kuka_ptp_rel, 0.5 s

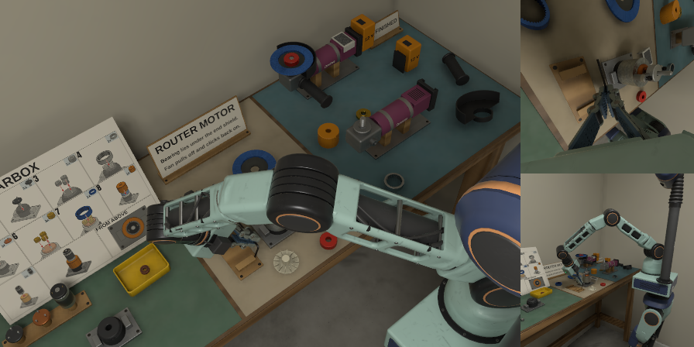R joints -49 53 -14 82 -16 71 49, 465 216 47, -2 -58 -82, -2 -81 58, 3. Torso joints 429. Base. Camera -111 485 1118, 53 -30 -80, -59 -80 -10

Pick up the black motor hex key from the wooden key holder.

PTP_REL {A1 1.75, A2 -5.23, A3 1.95, A4 2.90, A5 2.29, A6 -3.85, A7 -2.06}
GRIP(0.0)
